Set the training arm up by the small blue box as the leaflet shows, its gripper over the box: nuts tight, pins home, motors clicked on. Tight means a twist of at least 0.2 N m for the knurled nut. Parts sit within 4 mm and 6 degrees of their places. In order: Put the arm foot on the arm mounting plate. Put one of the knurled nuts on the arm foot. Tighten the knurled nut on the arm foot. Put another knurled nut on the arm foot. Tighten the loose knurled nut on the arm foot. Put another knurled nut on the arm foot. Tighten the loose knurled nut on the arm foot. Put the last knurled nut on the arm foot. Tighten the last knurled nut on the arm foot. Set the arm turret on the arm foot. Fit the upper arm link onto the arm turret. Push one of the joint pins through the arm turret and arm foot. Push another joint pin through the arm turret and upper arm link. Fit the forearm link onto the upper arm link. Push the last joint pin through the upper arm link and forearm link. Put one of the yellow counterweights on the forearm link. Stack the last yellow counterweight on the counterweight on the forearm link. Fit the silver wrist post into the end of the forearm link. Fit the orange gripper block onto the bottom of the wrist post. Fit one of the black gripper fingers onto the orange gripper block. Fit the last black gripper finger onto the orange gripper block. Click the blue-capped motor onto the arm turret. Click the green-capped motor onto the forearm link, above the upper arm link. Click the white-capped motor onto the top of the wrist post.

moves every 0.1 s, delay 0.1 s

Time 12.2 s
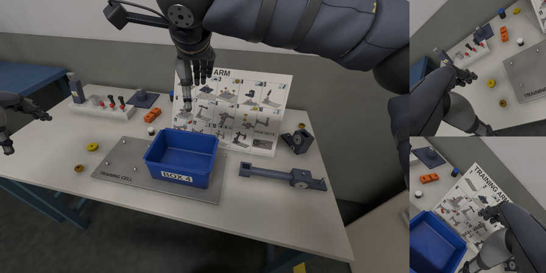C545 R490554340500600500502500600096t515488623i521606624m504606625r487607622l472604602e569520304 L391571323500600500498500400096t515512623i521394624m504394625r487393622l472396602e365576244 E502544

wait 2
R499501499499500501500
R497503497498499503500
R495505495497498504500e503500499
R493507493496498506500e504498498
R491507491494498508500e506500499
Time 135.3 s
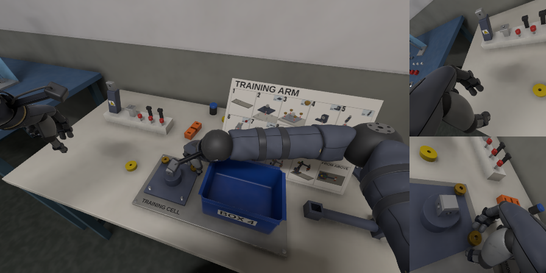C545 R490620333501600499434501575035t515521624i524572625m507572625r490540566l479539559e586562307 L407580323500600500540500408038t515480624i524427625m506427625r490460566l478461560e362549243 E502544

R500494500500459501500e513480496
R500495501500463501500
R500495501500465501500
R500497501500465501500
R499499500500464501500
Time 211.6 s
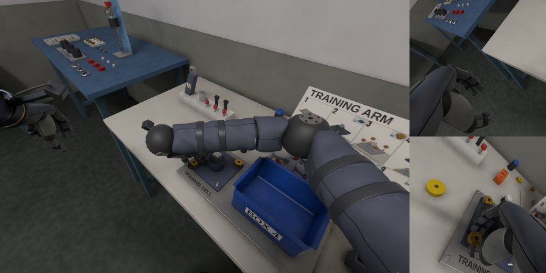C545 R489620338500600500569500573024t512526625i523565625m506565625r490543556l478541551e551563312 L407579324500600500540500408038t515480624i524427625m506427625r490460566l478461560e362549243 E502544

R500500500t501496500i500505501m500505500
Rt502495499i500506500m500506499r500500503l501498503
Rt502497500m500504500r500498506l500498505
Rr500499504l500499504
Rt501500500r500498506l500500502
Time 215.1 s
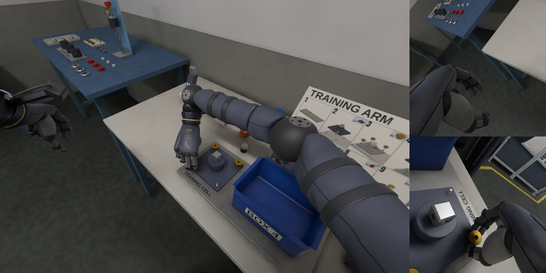C545 R489620338500600500486500401022t515528624i523566625m506565626r490540566l479539559e545564311 L407580324500600500540500408038t515480624i524427625m506427625r490460566l478461560e362549244 E502544

Ri500499500m500496499
Rt501510497i499495498m500492498r500500497l500500498
Rt501512496i499492498m500490497l501500497
R500500500500501500500r500500497
R501500500500513500500t501513496i499492498m500491497r500500497l501501498e513498503
R501500500500527500500r500500497l500500498
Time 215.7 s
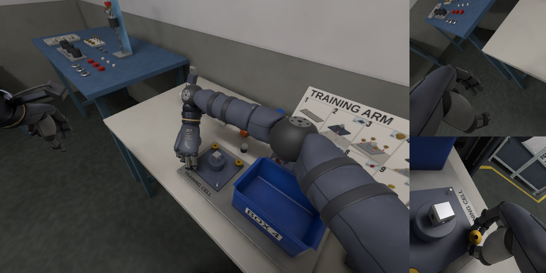C545 R489620338500600500478500402020t515530624i524565625m506564625r490540563l479540556e548564312 L407580324500600500540500408038t515480624i524427625m506427625r490460566l478461560e362549243 E502544

R501500501500540500500t501516496i499492498m499491497r500500497l500500498
R501500501500549500500t502518495i499491498m499490497r500500497l500500498
R501500501501553500500t502519494m499489496l500501498e557501494
R500500501501554501500t502518494i498490497r500501497l500501498
R500500500500550501500l500501498e544490491
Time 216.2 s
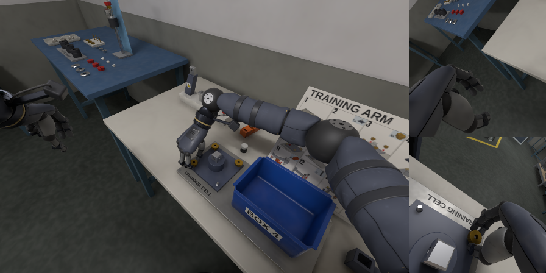C545 R489620338501600500410501455019t515530624i524565625m506563625r490540559l479541553e575565310 L407579324500600500540500408038t515480624i524427625m506427625r490460566l478461560e362549244 E502544

R500500501500545501500e532478493
R500500501501540501500m500490496r499501499l500501499
R500500501501536501500
R500500501500533500500e503471499
R500500501499532500500m500491497r500501499e499479500
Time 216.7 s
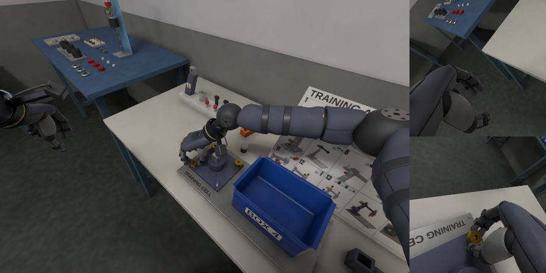C545 R489620338501600500404501527019t516529624i524564625m506563625r490542557l478542551e585552308 L407580324500600500540500408038t515480624i524427625m506427625r490460566l478461560e362549244 E502544

R500501500500533500500e502506500
R500500500500535500500e501520500 Le501498499
R500500501500537500500
R500500501500542500500
R500500501501548500500
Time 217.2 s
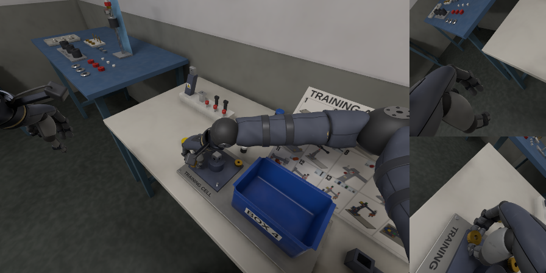C545 R489620338500600499436501577019t515529624i523564625m506563626r490542556l478542551e582557308 L407580324500600500540500408038t515480624i524427625m506427625r490460566l478461560e362548243 E502544

R500500501501551500500e464508510
R500500502500553500500
R500500502500554499500e451508508
R500500501500553499500
R500500501500547499500i499493498m500492497e456506502
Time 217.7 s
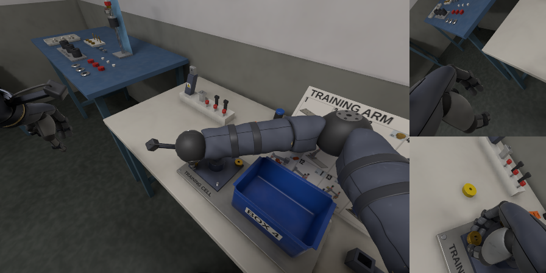C545 R489620338500600500527500596019t514528624i523563625m506562626r490542556l478542551e561562312 L407579324500600500540500408038t515480624i524427625m506427625r490460566l478461560e362548244 E502544

R500500501500539499500e464497501
R500500501500525499500
hold
R501500501499502500500t505521494m500491496
hold
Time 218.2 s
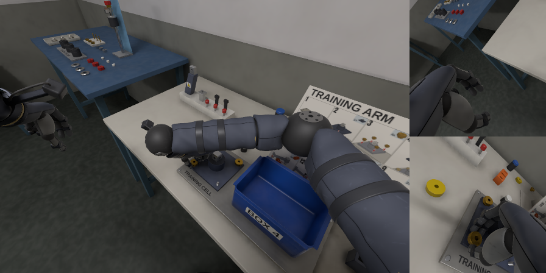C545 R489619338500600501569499572019t513528624i523562625m506563626r490542556l478542551e551561312 L407579324500600500540500408038t515480624i524427625m506427625r490460566l478461560e362548244 E502544

Rt504518495i499494499m500492497
Rt501508498i500498499m500497499
Rt499500500i500501500m500501500
Rt500498500i500502500m500502500
Rt500497500i500503500m500503500
Rt500497500i500504500m500504500
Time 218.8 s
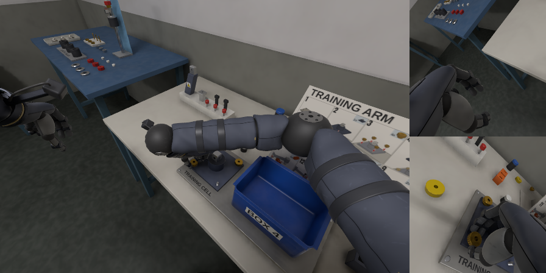C545 R489619338500600500569499572024t512525624i524564625m507565626r490542556l478542551e551561312 L407579324500600500540500408038t515480624i524427625m506427625r490460566l478461560e362548243 E502544

Rt502495500i500506500m500508500r500500503l501498502
Ri500506501r500499504l501498503
Rt502498500r500497504l501498506
Ri500502500m500501499r500499505
R500500499500499500500t501501500r500499505
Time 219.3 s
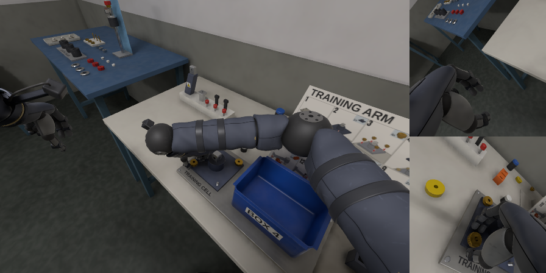C545 R489619338500600500569500572036t514521624i524571626m507572626r490540561l479539556e551561312 L407579324500600500540500408038t515480624i524427625m506427625r490460566l478461560e362548243 E502544

R500496500500492500500r500500504l500500502e505486501
R500491500500483500500l500500502e510474502
R500493500500474500500r500500502
R501501499499469500500r500500501
R501505500500470500500e527502499 Le499499500
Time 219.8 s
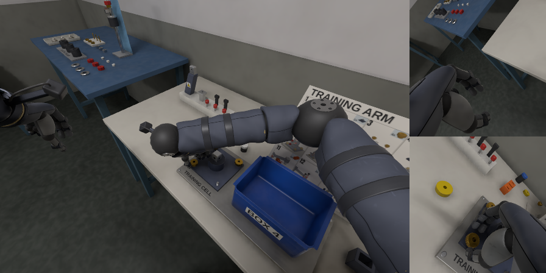C545 R489617338501600500545500590035t515521624i524571625m507572625r490540566l479539559e559553313 L407579324500600500540500408038t515480624i524427625m506427625r490460566l478461560e362548244 E502544

R501506500500475501500t500503500i500498500m500498500e524505498
R500504500500485501500t500505500i500496500m500496500e513500499
R500502500500494500500t500505500i500496500m500496500e505499499 Le499503501
Rt500505500i500496500m500496500
Rt500499500i500496500m500496500
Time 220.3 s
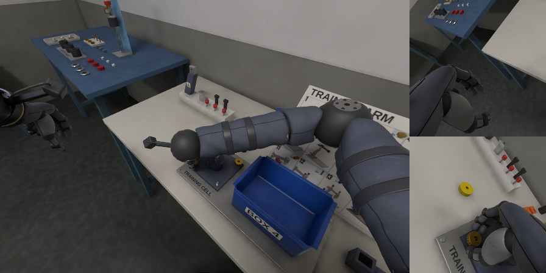C545 R489620338501600500514500599027t515525625i524568625m507568625r490540566l479539559e565555312 L407579324500600500540500408038t515480624i524427625m506427625r490460566l478461560e362549244 E502544

Rt500499500i500496500m500496500
Ri500495500m500496500
Ri500495500m500496500
Ri500495500m500496500
Ri500501500m500495500
Rt501512497i499495498m499496498r500500499
Rt502525493i498489496m499491496r500500497l500500498
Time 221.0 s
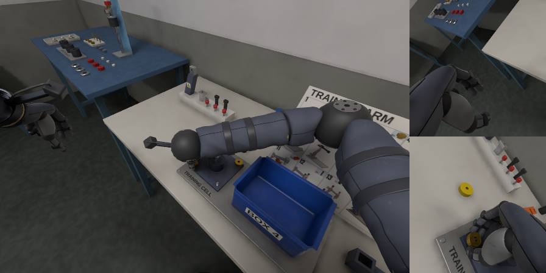C545 R489620338500600500515500599022t515525625i524562625m507561626r490540566l479539559e565555312 L407579324500600500540500408038t515480624i524427625m506427625r490460566l478461560e362549244 E502544

Rt503529490i498486495m499489494
Rt502524492i498488496m500490495r500500497l501500497
Ri498487496m500489495r500500497
Rt502524492l501501498
Rr500500497l500500498
R500500500500503500500
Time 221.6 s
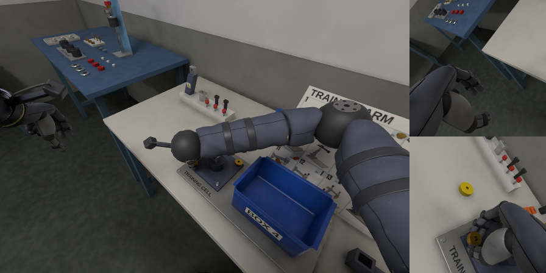C545 R489620338500600500515500599018t515527624i525561625m507561625r490540561l479540555e565555312 L407579324500600500540500408038t515480624i524427625m506427625r490460566l478461560e362549244 E502544

R500500500500506500500r500501497l500500498
R500500500500508500500
R500500500500510500500t503524492r500501498l500501498
R500500500500511500500
R500500500500511500500t505524492r500501498l500501498
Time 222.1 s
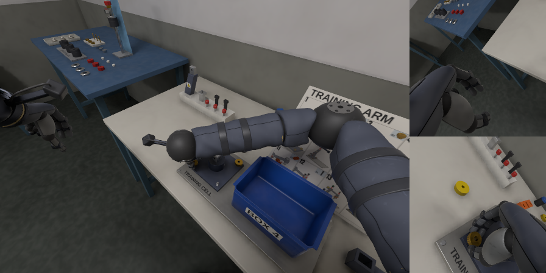C545 R489620338500600500531500595018t513527624i525560625m507561625r490541558l478540552e561556312 L407579324500600500540500408038t515480624i524427625m506427625r490460566l478461560e362549244 E502544

R500500500500511500500
R500500500500511500500
R500500500500511500500t506524492r499502499l500501499
R500500500500511500500t507526491i497487495m499488494
R500500500500511500500t507529489i496486494m499486493
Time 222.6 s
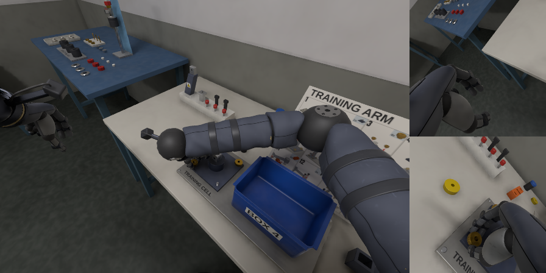C545 R489620338500600500548500588018t513527624i525560625m507562625r490543556l478542551e556559312 L407579324500600500540500408038t515480624i524427625m506427625r490460566l478461560e362549244 E502544

R500500500500511500500t508532488i496484494m498485493e489499500
R500500500500511500500t508533486i496484493m498484492
R500500500500511500500e489496500
R500500500500510500500t508533487i497483493m500485493
R500499500500508500500
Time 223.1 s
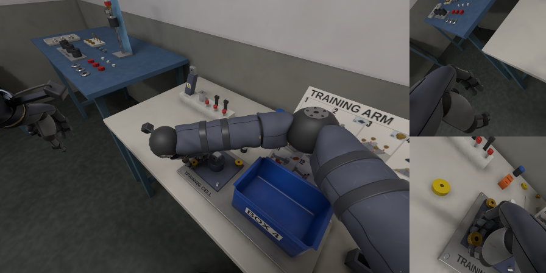C545 R489620338500600500566500575018t512528624i523560625m505561625r490543555l478542550e551558312 L407579324500600500540500408038t515480624i524427625m506427625r490460566l478461560e362549244 E502544

hold
R500500499500502500500
hold
hold
Rt506521494i499489496m500490496
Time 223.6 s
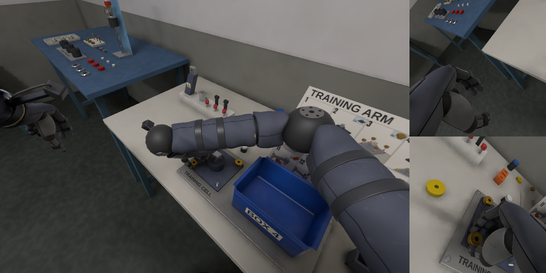C545 R489620338500600500569500572018t512528624i524560625m505562625r490543555l478542550e550559312 L407579324500600500540500408038t515480624i524427625m506427625r490460566l478461560e362549244 E502544

Rt501504499i500498499m500498499
Rt500499500i500501500m500501500
Rt500498500i499503500m500502500
Rt500497500i499503500m500503500
Rt501495500i500507500m500506500r500499501l500499501
Rt502494500i500510500m500508500r500499502l501497503
Rt503497500i500508500m501506500r500498506l500499504
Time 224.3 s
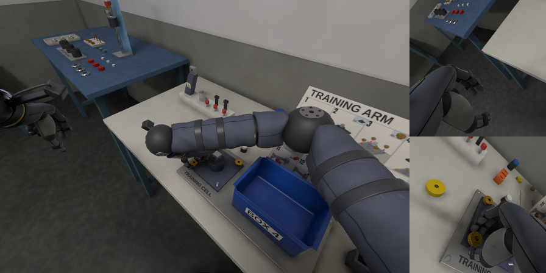C545 R489620338500600500569500572032t512522624i524569625m505569625r490542556l478541552e550559312 L407579324500600500540500408038t515480624i524427625m506427625r490460566l478461560e362549244 E502544

Ri500503500r500499504l501498504
Rr500498507l501499505
R501497500500496500500t501501500r500499505l501499504
R501493501500487500500l500500503
R500492501500478500500r500500502l500500502
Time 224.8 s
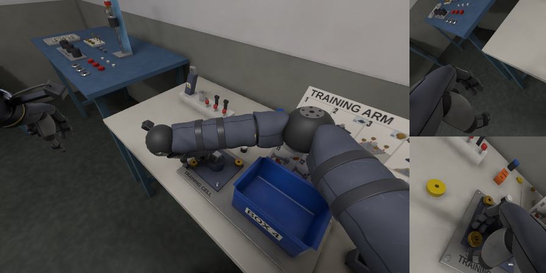C545 R489619338500600500562500578035t515521624i524572625m506572625r490540565l479539558e553557312 L407579324500600500540500408038t515480624i524427625m506427625r490460566l478461560e362549244 E502544

R501497500500471500500
R501503499500469500500e525490500
R500506500500472500500
R500505500500480500500t500504500i500495500m500495500
R500503499500490500500
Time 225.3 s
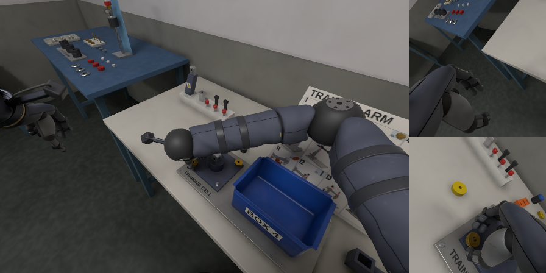C545 R489620338500600500520500598035t515522624i524572625m506572625r490540566l478539559e564554312 L407579324500600500540500408038t515480624i524427625m506427625r490460566l478461560e362549244 E502544

Ri500495500m500495500
Rt500503500i500495500m500495500
Rt500503500i500495500m500495500
Rt500503500i500495500m500495500
Rt500498500i500495500m500495500
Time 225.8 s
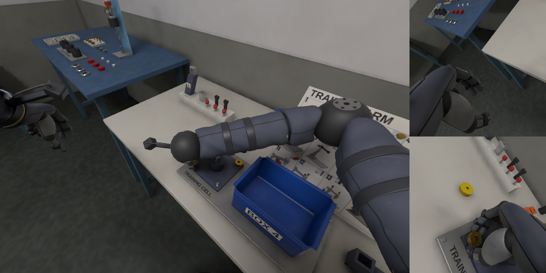C545 R489620338500600500515500599022t515525624i524563626m506563626r490540566l478539559e564554312 L407579324500600500540500408038t515480624i524427625m506427625r490460566l478461560e362549244 E502544

Rt501509498i499496498m500496498
Rt502522493i498490496m499491495r500500497l501501498
Rt504534487i497486494m499486492
Ri498485494r500500497l501501497
Ri498484494m500485493r500500497l501500497
hold
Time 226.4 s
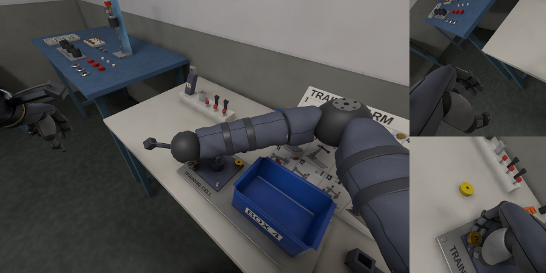C545 R489620338500600500515500599018t515528624i524561625m506562625r490540562l479540556e564554312 L407579324500600500540500408038t515480624i524427625m506427625r490460566l478461560e362549244 E502544

Rr500500497l500500498
R500499501500501500500t503532487r500500497l500500498
R500499501500504500500
R500499500500507500500r500501497l500501498
R500499500500509500500
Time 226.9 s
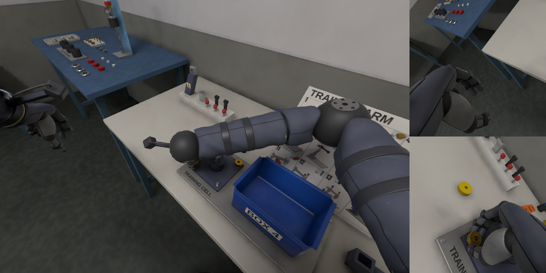C545 R489620338500600500521500598018t514528624i525561625m507562625r490540558l479540553e563554312 L407579324500600500540500408038t515480624i524427625m506427625r490460566l478461560e362549244 E502544

R500500501500510500500
R500499500500511500500t506532487r500501499l500501499
R501499500500512500500
R501500500500511500500
R501499500500511500500t509532487i497486495r499501499l500501499
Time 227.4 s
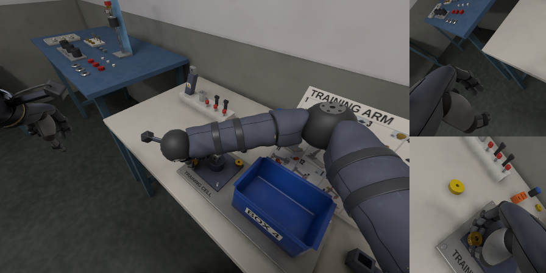C545 R489620338500600500541500591018t511528623i525560625m508563625r490541557l478541551e559556313 L407579324500600500540500408038t515480624i524427625m506427625r490460566l478461560e362549244 E502544

R501499500500512500500e490500500
R501500500500511500500t511532487m497483492r500502499
R501500500500511500500
R501499500500512500500t513533487i496487495r500501500
R501499500500512500500
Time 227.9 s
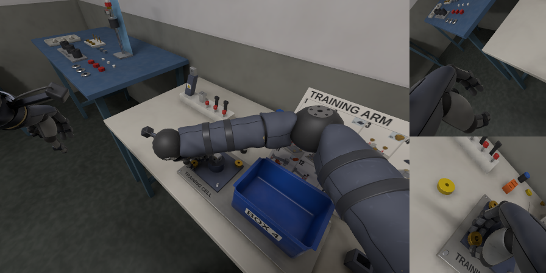C545 R489621338500600500560500580017t510529623i525560625m504561625r490543556l478542551e554559312 L407580324500600500540500408038t515480624i524427625m506427625r490460566l478461560e362549243 E502544

R500499500500511500500t514532487i495486494m501485493
R501499500500509500500
R501500500500507500500
R499500501
hold
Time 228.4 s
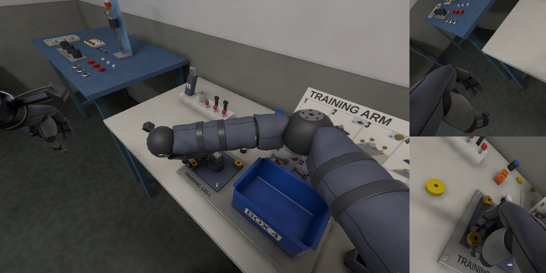C545 R490621338500600500569500573017t511528624i523562625m506561625r490543556l478542551e551560312 L407580324500600500540500408038t515480624i524427625m506427625r490460566l478461560e362549244 E502544

Rt515533486i498483493m499486493
hold
Rt510521494i498490497m499492497
Rt501504500i499499500m500499500
Rt500499500i499501500m501501500
Rt500498500i499503500m501503500
Rt501497500i499504500m500504500
Rt502495500i499507500m500507500r500499501l500499501
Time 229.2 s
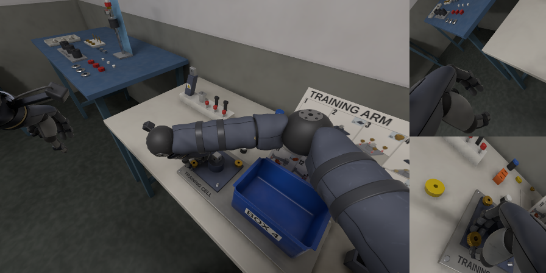C545 R489621338500600500569500572023t509525624i524564625m506563625r490543556l478542551e551560312 L407580324500600500540500408038t515480624i524427625m506427625r490460566l478461560e362549243 E502544

Rt504494500i500507500m500509500r500499502l501497503
Rt504497500m500506500r500498506l500499503
Rr500499504l501498505
Rt502501500r500497504l501499504
R500497500500497500500i500501500r500498504l500500502
